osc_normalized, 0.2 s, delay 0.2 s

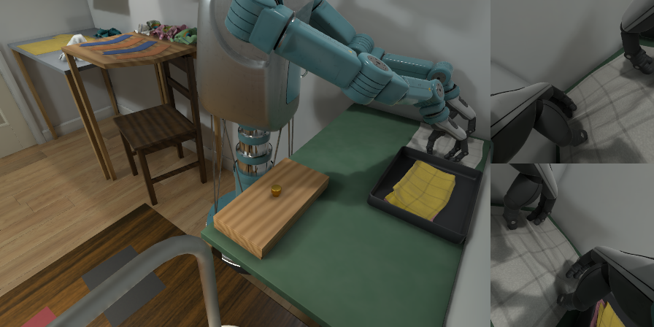R 624 17 15, 0 1 -100, 100 -7 0, 39, tips 15 18 125, 21 66 125, 4 78 126. L 681 168 15, 1 0 -100, -99 14 -1, 40, tips 15 -19 124, 21 -77 126, 4 -70 125. Base. Camera 308 -907 552, -28 75 -60, 94 35 -1

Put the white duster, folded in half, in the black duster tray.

[0.000, 0.000, 0.000, 0.000, 0.000, 0.000, 0.62, 0.000, 0.019, 0.001, 0.000, -0.019, 0.000, 0.000, 0.000, 0.000, 0.000, 0.000, 0.000, 0.000, 0.000, 0.000, 0.58, 0.000, -0.011, 0.001, 0.000, 0.000, 0.000, 0.000, 0.018, 0.000, 0.000, 0.000, 0.000]
